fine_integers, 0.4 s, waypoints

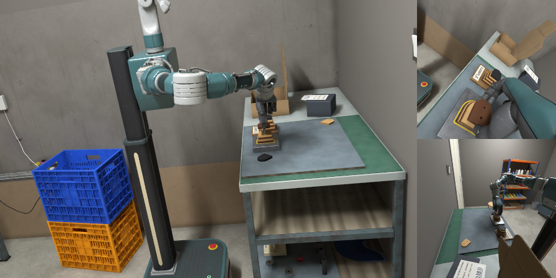R 444 -122 957, -1 -1 -100, 1 100 -1, 48, tips 15 12 124, 24 76 125, 6 76 125, -10 42 58, -22 41 52. Camera 442 -1578 1458, -14 93 -35, 98 9 -15
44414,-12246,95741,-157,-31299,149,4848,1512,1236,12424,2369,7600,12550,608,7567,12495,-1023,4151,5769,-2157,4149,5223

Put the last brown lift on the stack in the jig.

44437,-12180,95073,-161,-31296,154,3423,1586,2094,12387,2378,7185,12459,604,7229,12472,-1041,4169,5760,-2093,4069,5277
